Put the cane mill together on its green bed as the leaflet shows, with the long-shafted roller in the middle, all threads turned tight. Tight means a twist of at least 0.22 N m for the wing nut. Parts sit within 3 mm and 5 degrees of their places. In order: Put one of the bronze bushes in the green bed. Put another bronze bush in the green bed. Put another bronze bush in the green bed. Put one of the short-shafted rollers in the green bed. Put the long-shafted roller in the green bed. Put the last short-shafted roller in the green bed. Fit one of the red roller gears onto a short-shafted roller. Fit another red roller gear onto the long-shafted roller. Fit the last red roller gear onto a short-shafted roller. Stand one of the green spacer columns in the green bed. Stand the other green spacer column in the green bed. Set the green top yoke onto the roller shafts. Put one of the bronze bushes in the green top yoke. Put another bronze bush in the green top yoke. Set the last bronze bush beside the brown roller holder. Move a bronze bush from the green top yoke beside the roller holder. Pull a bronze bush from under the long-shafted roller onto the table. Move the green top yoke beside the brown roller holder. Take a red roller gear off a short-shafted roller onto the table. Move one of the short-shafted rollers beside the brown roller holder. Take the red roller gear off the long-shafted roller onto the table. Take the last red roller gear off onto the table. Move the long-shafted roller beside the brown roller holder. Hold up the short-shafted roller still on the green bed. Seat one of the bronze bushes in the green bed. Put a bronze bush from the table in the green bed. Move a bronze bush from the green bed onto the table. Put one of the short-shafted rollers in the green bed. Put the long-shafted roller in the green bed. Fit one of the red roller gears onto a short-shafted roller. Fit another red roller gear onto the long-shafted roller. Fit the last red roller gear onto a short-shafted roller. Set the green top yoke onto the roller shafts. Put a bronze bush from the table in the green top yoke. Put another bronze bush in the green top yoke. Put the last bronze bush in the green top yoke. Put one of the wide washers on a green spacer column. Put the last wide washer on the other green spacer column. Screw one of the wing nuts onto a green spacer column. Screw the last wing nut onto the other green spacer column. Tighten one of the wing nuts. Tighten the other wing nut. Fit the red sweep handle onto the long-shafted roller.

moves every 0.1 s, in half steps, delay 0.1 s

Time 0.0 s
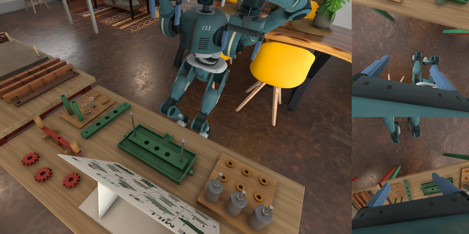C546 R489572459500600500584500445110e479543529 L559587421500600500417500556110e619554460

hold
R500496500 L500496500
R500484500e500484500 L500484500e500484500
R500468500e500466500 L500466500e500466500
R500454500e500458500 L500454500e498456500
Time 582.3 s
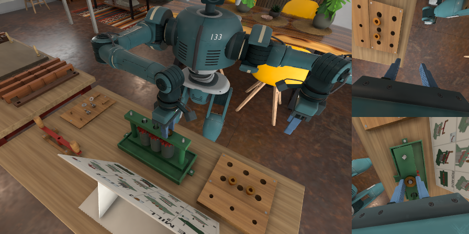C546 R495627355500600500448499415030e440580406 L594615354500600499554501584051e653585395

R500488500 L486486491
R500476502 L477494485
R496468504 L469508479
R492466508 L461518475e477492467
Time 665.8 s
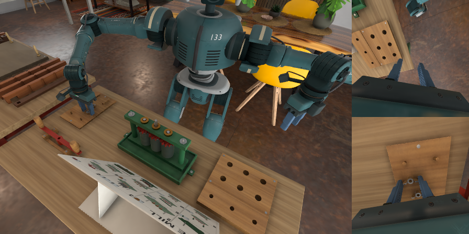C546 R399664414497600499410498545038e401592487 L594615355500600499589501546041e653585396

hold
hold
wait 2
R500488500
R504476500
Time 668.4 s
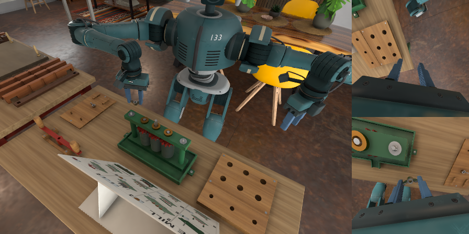C546 R463630395498600499401498512037e405583446 L594615355500600499589500546041e653585395

R568476452500476500500
R566476450500476500500
R564476448500474498500
R562478446500472498500
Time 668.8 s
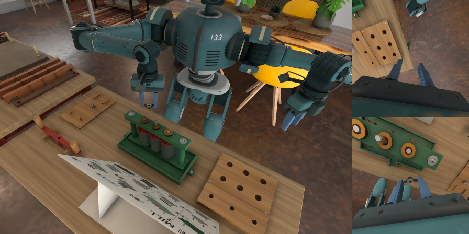C546 R478624385498600499400498493037e415580428 L594615355500600499589500546041e653585395

R560480444500470500500
R558480442498470500500
R556482440498468500500
R552484438500466500500
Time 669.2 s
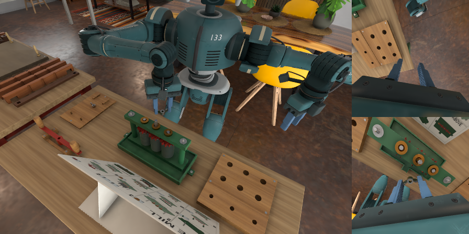C546 R491620372498600499404498471037e428578415 L594615355500600499589500546041e653585395

R548488438500466500500
R544490438498466500500
R540492441498466500500
R534496443500466500500
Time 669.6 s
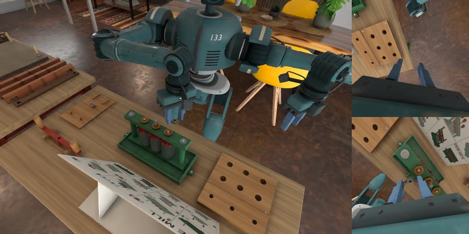C546 R501617359498600499415498447037e442576406 L594615355500600499589500546041e653585395

R524500453500472500500
R517504463498478500500
R509506478498486500500
R504506488500492500500
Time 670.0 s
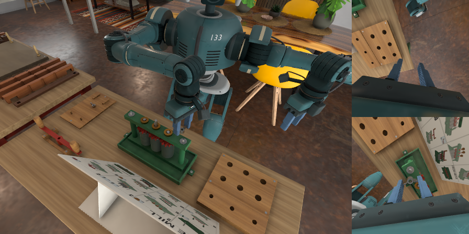C546 R506617350498600499427498432037e453576401 L594615355500600499589500546041e653585395

hold
R500502498
hold
hold
hold
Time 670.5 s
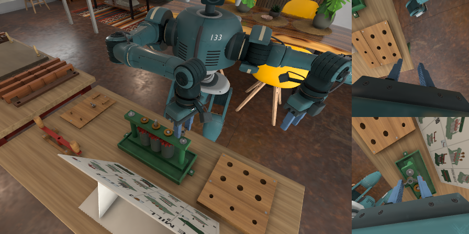C546 R507618349498600499428498430037e454576401 L594615355500600499589501546041e653585395

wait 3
R502500496
R504502494500500498500
R506504492
R506504492
R504506494
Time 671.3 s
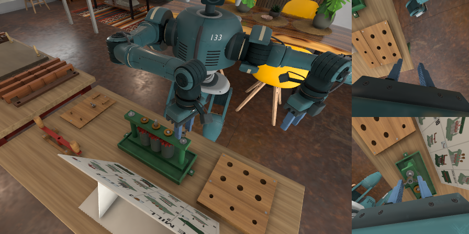C546 R507619348499600499428499430037e455576400 L594615355500600499589501546041e653585395

R502508496
R502510498
R500510500
R500510500
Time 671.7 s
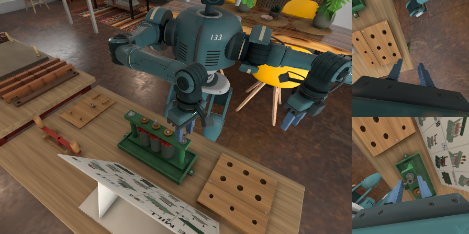C546 R508620347499600499428499430037e456577400 L594615355500600499589501546041e653585395

R500510500
R500510500
R500508500
R500508500
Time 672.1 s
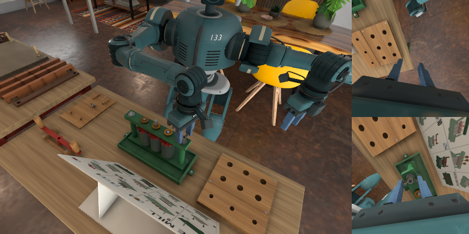C546 R508622347499600499428499430037e456578400 L594615355500600499589501546041e653585395

R500506500
R500504500
hold
hold
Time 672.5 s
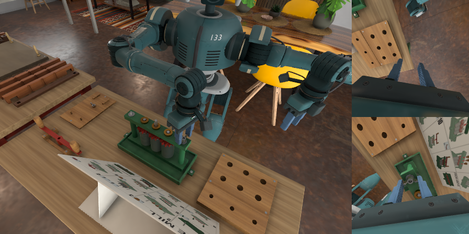C546 R508624347499600499428499430037e456579400 L594615355500600499589501546041e653585395

R502500498500500498512
hold
hold
hold
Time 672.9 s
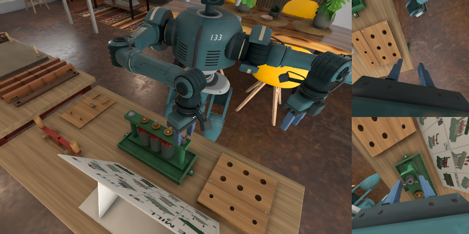C546 R508624346500600499428499430049e456579400 L594615355500600499589501546041e653585395

R500494502
R500482500
R498472500500500500503
R494468504500502500500
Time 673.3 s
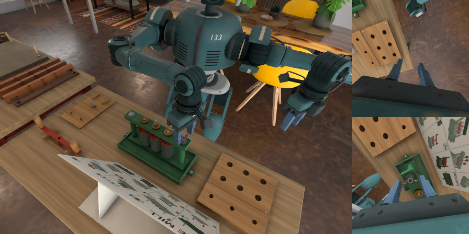C546 R508621347500600499428499430052e456578400 L594615355500600499589501546041e653585395

R488468508500504500500
R482474513500508500500
R477480517500510500500
R471484523500512500500
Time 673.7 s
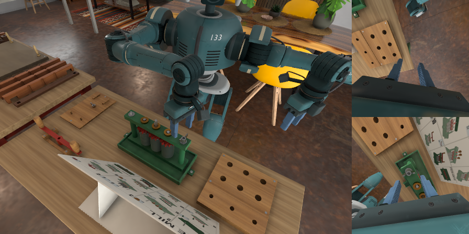C546 R505615349500600499425499434052e454575401 L594615355500600499589501546041e653585395

R463488527500514500500
R457494532502516500500
R449498538502518500500
R445504542500520500500
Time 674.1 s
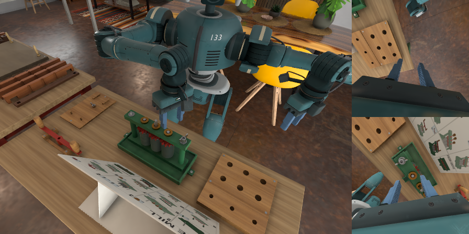C546 R496613355500600499418499442052e444574405 L594615355500600499589501546041e653585395

R440508544500522500500
R436512548502524500500
R430516553502526500500
R422520557500526500500
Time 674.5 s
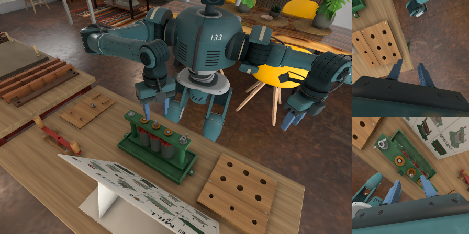C546 R483615365500600499410499457052e430576413 L594615355500600499589501546041e653585395

R420522561500526500500
R418526563502528500500
R418528561502528500500
R418530561502526500500
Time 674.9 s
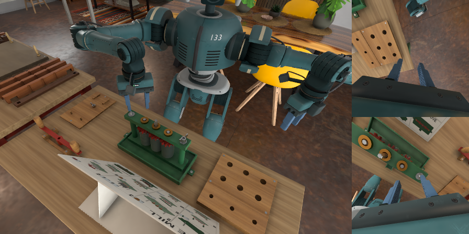C546 R465620378500600499403499477052e415580428 L594615355500600499589501546041e653585396

R418530561502526500500e451512594
R420532561500526500500
R420532559500526500500
R420534559502528500500
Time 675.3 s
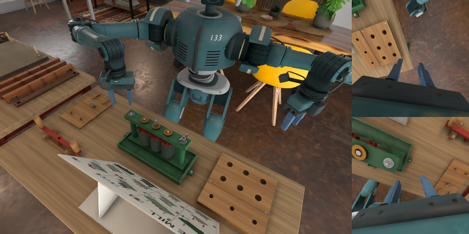C546 R448627391500600499400500496052e404583449 L594615355500600499589501546041e653585395

R420536559502528500500
R420538561500526500500
R420538559500526502500
R422538559500528502500
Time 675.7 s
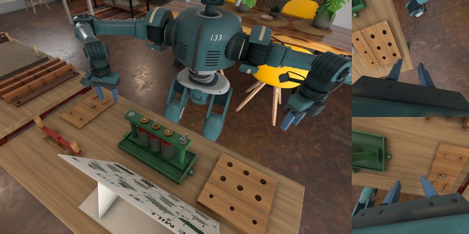C546 R430635404500600499401500517052e400587471 L594615355500600499589501546041e653585395

R424540557500528500500
R424540557500526500500
R430540553502524500500
R438538546502524500500
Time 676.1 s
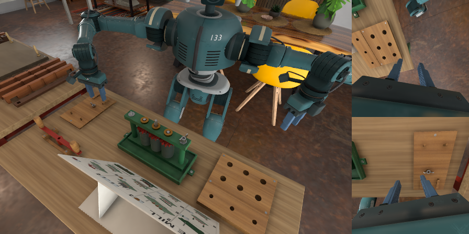C546 R414644417500600499407500537052e402588489 L594615355500600499589501546041e653585395

R451536538500520502500
R461534529500516502500
R471530521500512500500
R480528513500508500500
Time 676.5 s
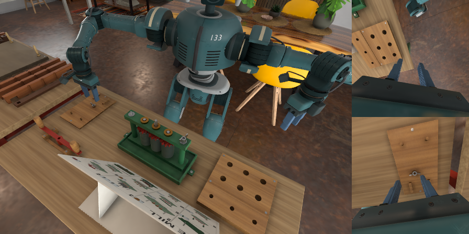C546 R403651424500600500413500549052e404588498 L594615355500600499589501546041e653585395

R490524508
R496516504500502500500
R498508502
hold
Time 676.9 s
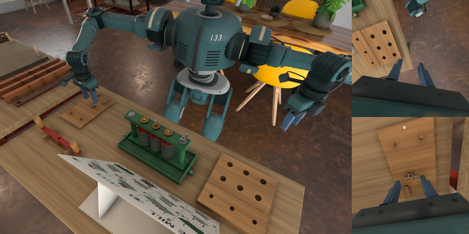C546 R401656426500600500415500552052e404588500 L594615355500600499589501546041e653585395

hold
hold
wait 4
R500514500e498490496 Le502490504
R502528500
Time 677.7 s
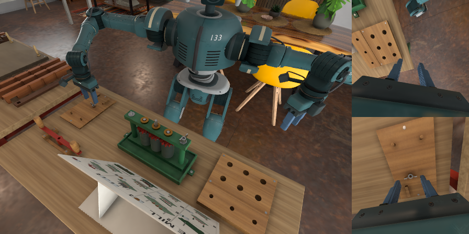C546 R401656426500600500415500552052e404588500 L594615355500600499589500546041e653585395

R502534502500500502500
R502532502
R500524500
R500514500
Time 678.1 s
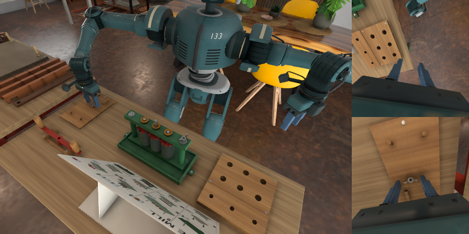C546 R402664426499600500415499552052e404588498 L594615355500600499589500546041e653584396

hold
hold
R500500500500500500460
R500500500500500500460
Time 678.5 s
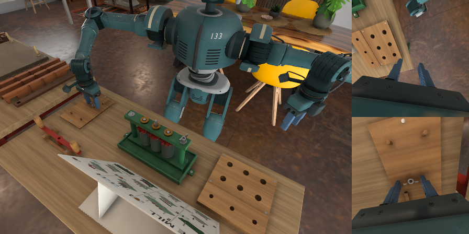C546 R402664426499600500415499552052e404588498 L594615355500600499589501546041e653584396

R500500500500500500460
R500500500500500500461
hold
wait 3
R500490500 L496492500500494500511
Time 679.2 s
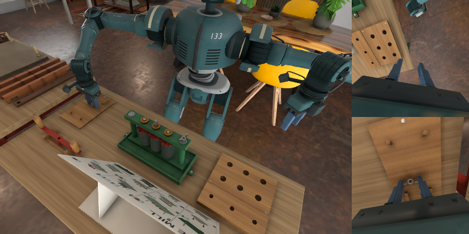C546 R402664426499600500415499552037e404588498 L594615355500600499589501546041e653584396

R500478500500498500500 L490486498500484500500
R504466496500492500500 L478484497500470502500
R510462492500484500500 L464486495502454502500
R515460485500474500500 L450488494502436500500
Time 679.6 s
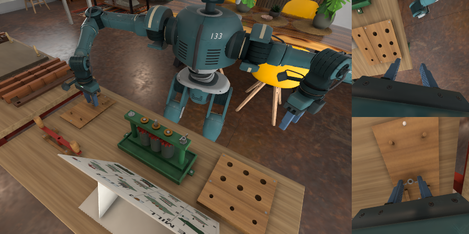C546 R402660426499600499413499550037e404587499 L592612355500600499583501556052e652583393

R521460479500464500500 L438492494500426500500
R529456471500454500500 L432494494500420500500
R537454467502444498500 L430498495500418502500
R547450458502432498500 L428500493500418502500
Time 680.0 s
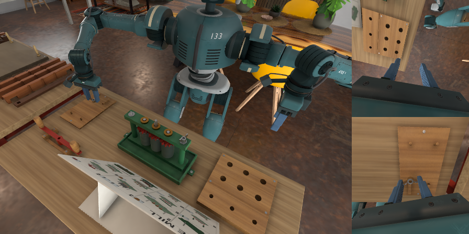C546 R408650420499600499402499521037e403587494 L577610353500600499537501593052e642580379

R554446452500422500500 L428502493502418502500e450480452
R560446446500416500500 L426502493502418502500
R564446444500412500500e489494422 L426502493500418502500
R564448440500410500500e493488416 L426504493500418500500
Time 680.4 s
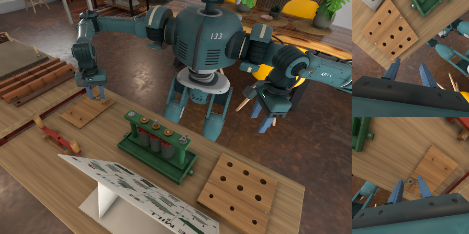C546 R418639411499600500405499470037e401588484 L563610352500600499484501599052e633577371

R566450440500408500500 L426506493500418500500
R566452440500408500500 L424506493500418502500
R568454440500408500500 L424506493500418502500
R568456440500406500500 L426506493500418502500
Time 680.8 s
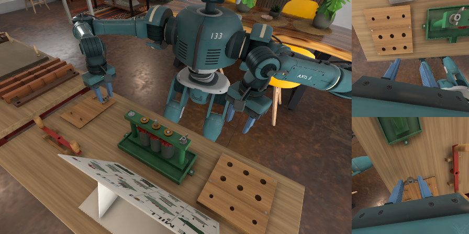C546 R432628398499600499446499416037e400586465 L547611350500600499430501572052e619574362

R566460440500408500500e525478409 L428506493500418502500
R562466442500412500500 L428506493500418502500e433486480
R558472448500414500500 L428506493502418502500e433484484
R552480454500422498500e530482439 L428508495500418502500e436482488
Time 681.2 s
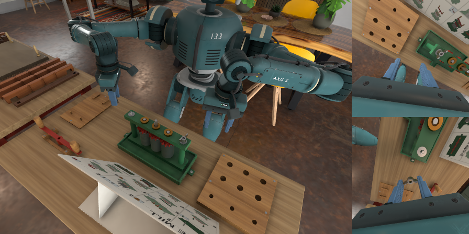C546 R447620386499600500511500401037e405582446 L531613349500600499402500519052e605571356

R545488460500432500500e528478449 L432510494500420502500
R531496471500448500500e521484465 L434508494500422502500
R521502481500462500500 L440510494500426500500
R512506488500478500500 L454510496500440500500
